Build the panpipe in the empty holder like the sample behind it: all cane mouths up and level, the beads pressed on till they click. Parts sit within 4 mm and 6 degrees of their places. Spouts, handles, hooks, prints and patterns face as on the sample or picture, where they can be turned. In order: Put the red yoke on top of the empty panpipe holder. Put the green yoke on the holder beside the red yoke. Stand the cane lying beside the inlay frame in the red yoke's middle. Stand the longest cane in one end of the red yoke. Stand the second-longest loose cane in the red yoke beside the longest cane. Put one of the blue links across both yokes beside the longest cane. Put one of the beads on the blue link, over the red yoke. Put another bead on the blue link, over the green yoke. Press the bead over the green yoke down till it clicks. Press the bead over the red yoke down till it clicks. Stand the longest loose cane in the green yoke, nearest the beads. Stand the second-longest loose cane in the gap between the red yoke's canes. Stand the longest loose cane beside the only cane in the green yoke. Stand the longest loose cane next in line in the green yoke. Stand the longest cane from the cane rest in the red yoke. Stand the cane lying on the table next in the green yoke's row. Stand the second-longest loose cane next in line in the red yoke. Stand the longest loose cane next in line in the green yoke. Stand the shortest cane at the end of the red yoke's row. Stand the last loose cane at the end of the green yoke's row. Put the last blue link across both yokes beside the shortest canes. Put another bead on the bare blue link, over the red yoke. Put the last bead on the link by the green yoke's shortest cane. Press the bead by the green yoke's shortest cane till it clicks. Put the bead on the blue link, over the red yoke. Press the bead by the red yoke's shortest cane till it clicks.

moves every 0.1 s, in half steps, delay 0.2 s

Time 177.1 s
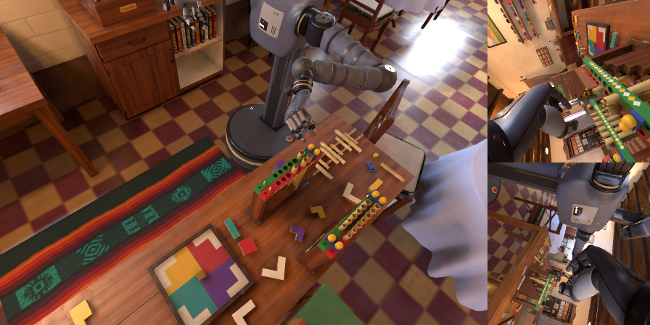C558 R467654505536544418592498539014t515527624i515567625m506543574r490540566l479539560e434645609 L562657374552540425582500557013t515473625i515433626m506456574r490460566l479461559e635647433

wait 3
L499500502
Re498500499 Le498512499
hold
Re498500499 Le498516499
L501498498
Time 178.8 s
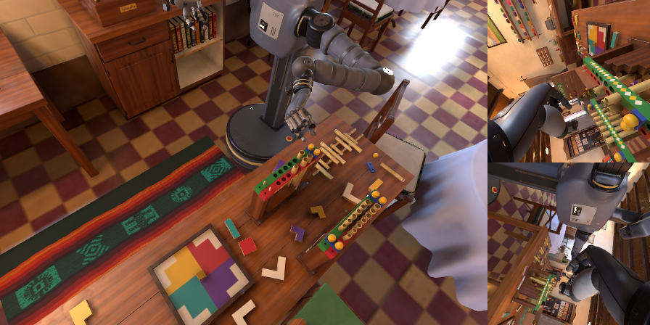C558 R467654505536544418592498539014t515527624i515567625m506543574r490540566l479539560e434645609 L562657374552540425582500557013t515473625i515433626m506456574r490460566l479461559e635650433

L542522519515500511500t500503500i500497500
L558530527521498516500e568468554
L570536535527498522500e579450577
L577542538531498523500e582446589
L581546540531498523500e577452600
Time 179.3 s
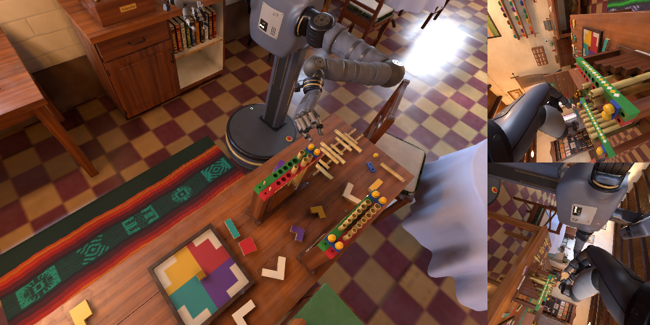C558 R467654505536544418592498539014t515527624i515567625m506543574r490540566l479539560e434645609 L572663379548554431582501558017t515476625i515431626m506456575r490460566l479461559e644646440

L580546537530498525500
L580552537530498525500
L582556538530498525500
L582558538531500523500
L580560537533500524500e524478586
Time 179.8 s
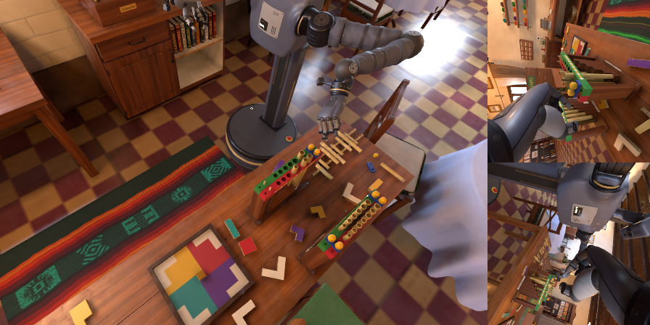C558 R467654505536544418592498539014t515527624i515567625m506543574r490540566l479539560e434644609 L593677390535580451580502559018t515476625i515430626m506456575r490460566l479461559e663634465

L580560537533498524500e518490575
L581560535530498525500
L581562535531498523500
L582562536531498523500
L580562537531498523500
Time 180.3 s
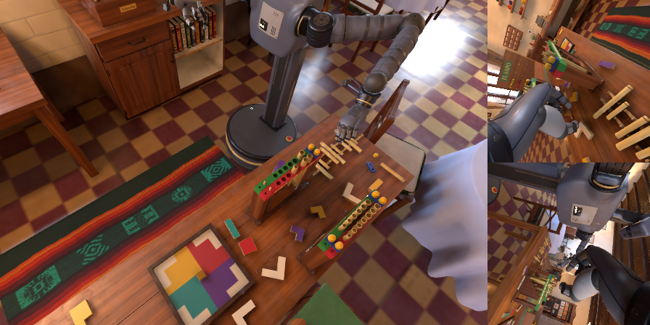C558 R467654505536544418592498539014t515527624i515567625m506543574r490540566l479539560e434644609 L614694400516596476579502561018t515476625i515430626m506456575r490460566l479461559e670629487

L580564537531500523500
L580564537531500523500
L580562537531500523500
L580562537531498523500
L578564536531498523500
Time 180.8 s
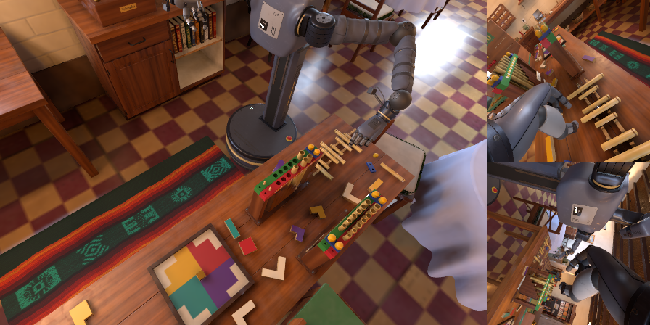C558 R467654505536544418592498539014t515527624i515567625m506543574r490540566l479539560e434644609 L635711411495600504578501563018t515476625i515430626m506456575r490460566l479461559e673641496

L573560532529500522500
L566552529525500518500
L550538521518500513500
L531524514512500508500
L515510507
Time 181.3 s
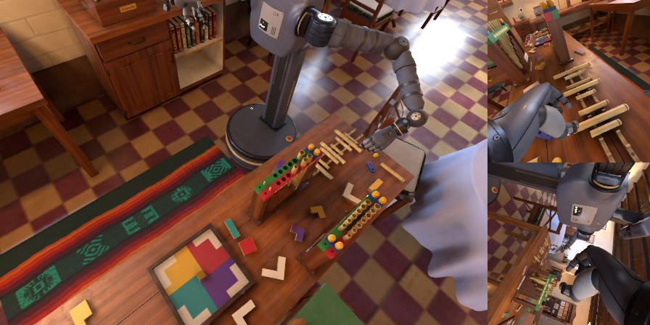C558 R467654505536544418592498539014t515527624i515567625m506543574r490540566l479539560e434644609 L653726421475592529577501564018t515476625i515430626m506456575r490460566l479461559e672654492

L505504504503500499500
hold
hold
L499506497
L500514496
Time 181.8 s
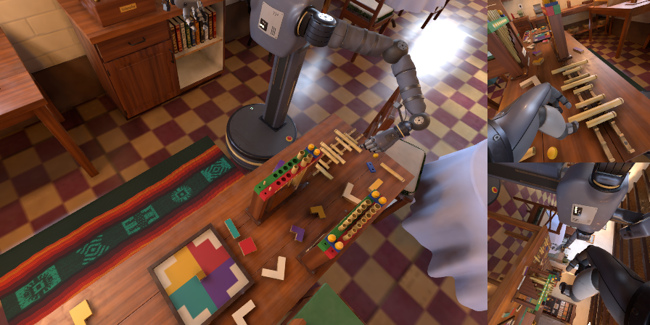C558 R467654505536544418592498539014t515527624i515567625m506543574r490540566l479539560e434644609 L656728422473590533577500564018t515476625i515430626m506456575r490460566l479461559e671656489

L498528495
L498540495t500494500i500507500
L500542496i500508500
L499536497t500494500i501508500
L500524500499498497500t500495500i501508500
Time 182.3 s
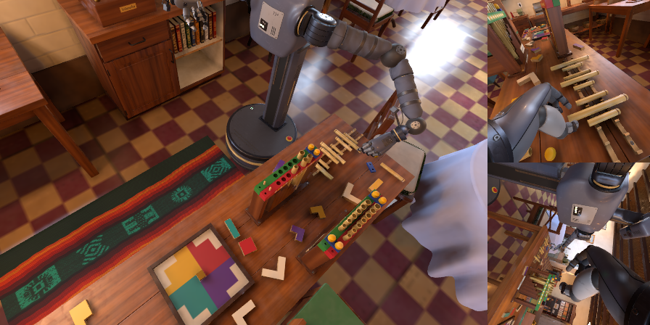C558 R467654505536544418592498539014t515527624i515567625m506543574r490540566l479539560e434644609 L656735421473590533577500563013t515473625i515434626m506456575r490460566l479461559e671659487

L500512500t500495500i501508500
L499504502500500500500t500499500i501504499
L500500500t500494498i501507497m500501499l500500499
Lt501489496i502511495m500500497r500500497l500500497
Lt501486496i502512496l501500497
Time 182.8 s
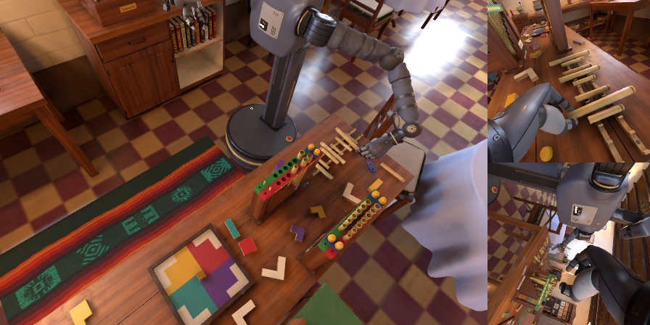C558 R467654505536544418592498539014t515527624i515567625m506543574r490540566l479539560e434644609 L656739421473591533577500564006t515470625i516441627m506456574r490460566l479461559e670662486

Lm500500497r500500497
Lm500500497r500500497l501499498
Lm500500497l501499498
L500494500m500500497r500500497l500500498
L500484500m500500497r500500497l500500498
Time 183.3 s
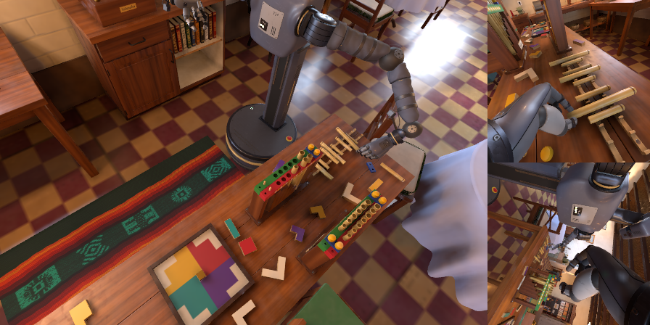C558 R467654505536544418592498539014t515527624i515567625m506543574r490540566l479539560e434644609 L656739421473591533577500564004t515468624i516442626m506456570r490460561l479460556e670662485

L497468501498500499500
L493454497496502498500m500500497r500499497l500499498
L478442490489506499500
L465432481483510499500t502489497m500500497
L451424473477514498500m500499498r499499499l500499499
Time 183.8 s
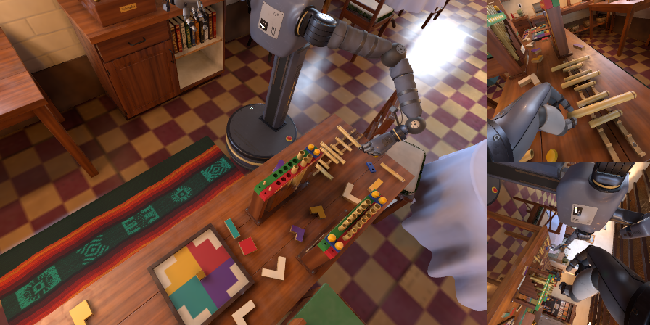C558 R467654505536544418592498539014t515527624i515567625m506543574r490540566l479539560e434644609 L655732420474592531578501563004t515468624i516442626m506456566r490459557l479460552e671659488

L443420467472516498500
L437420464470518499500
L435420463468518498500m500500499r500498499
L435420463468518498500
L437420464468518498500
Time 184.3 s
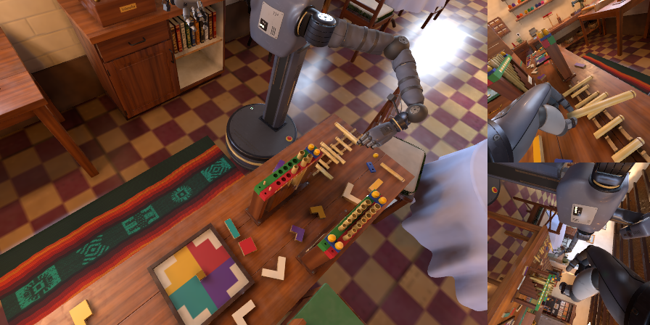C558 R467654505536544418592498539014t515527624i515567625m506543574r490540566l479539560e434644609 L640711411479597511586513550004t515468624i516442626m506455563r490458556l478458551e672654492

L436422466468520498500
L435422465468520498500
L435420463469518496500
L437420464469518496500
L437422464468518498500t503488496
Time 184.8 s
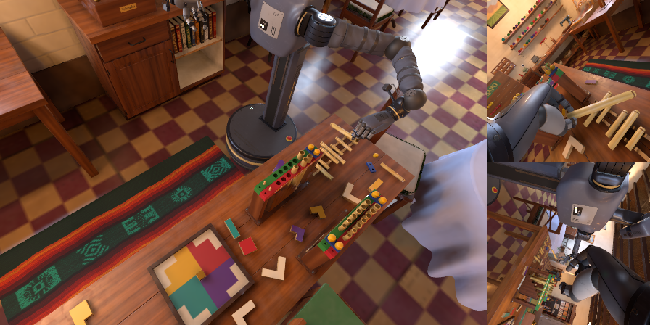C558 R467654505536544418592498539014t515527624i515567625m506543574r490540566l479539560e434644609 L623690401481597485593522528004t515468624i516442626m506455562r490457556l478458551e672652489

L437422464468518498500
L438422462468518498500
L438424462468518498500
L437424464468520498500
L437422464468520498500
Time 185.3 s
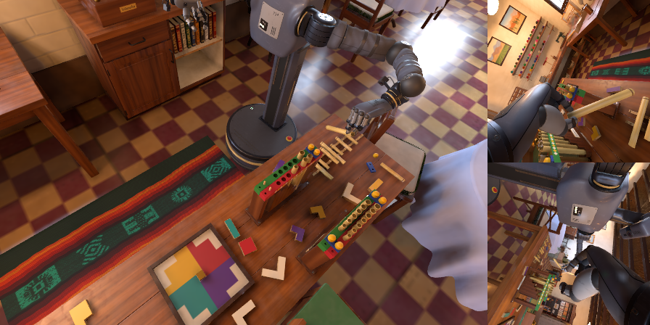C558 R467654505536544418592498539014t515527624i515567625m506543574r490540566l479539560e434644609 L606669390479589461597525505004t516467624i516442626m506455562r490457556l478458551e669651479

L438422462468518498500
L438424462468518498500
L438426462469518496500
L438430462469518496500
L438442462468518498500
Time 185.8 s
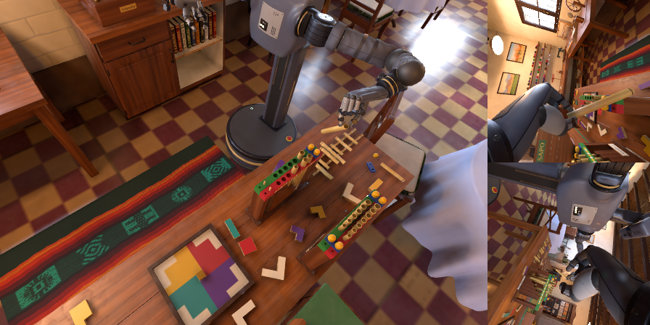C558 R467654505536544418592498539014t515527624i515567625m506543574r490540566l479539560e434644609 L589648380472575441596521481004t516467624i516442626m506455562r490457556l478458551e663650463

L438458462466518497500
L438478462466518497500
L439496461468518498500
L442514464470518497500
L451522468472516498500
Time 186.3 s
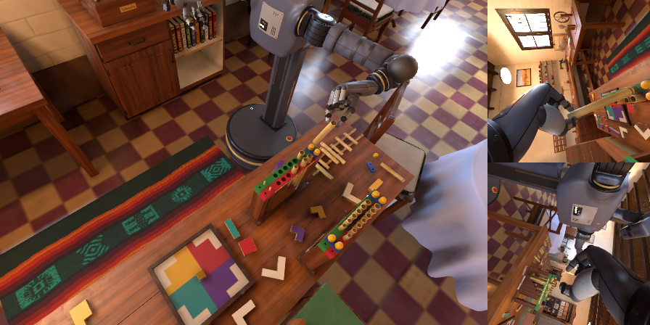C558 R467654505536544418592498539014t515527624i515567625m506543574r490540566l479539560e434644609 L572635369462556426591510460004t516467624i516442626m506455562r490457556l478458551e653647449

L464520477480510500500t501489497
L478514485487506499500
L491508496
hold
L500500500
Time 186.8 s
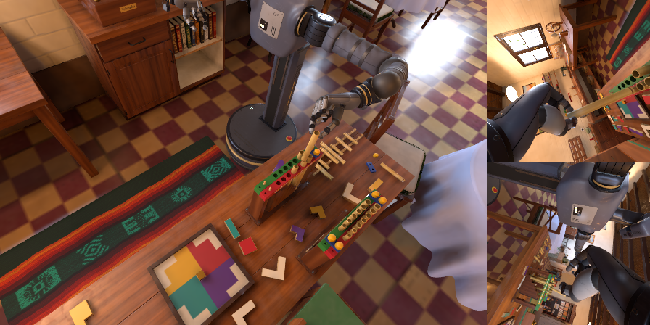C558 R467654505536544418592498539014t515527624i515567625m506543574r490540566l479539560e434644609 L562639363455543422587500450004t516468624i516442626m506455562r490457556l478458551e648646444

L500500500
hold
L501502503497500501500
L501502503496500503500
L502506505493500506500
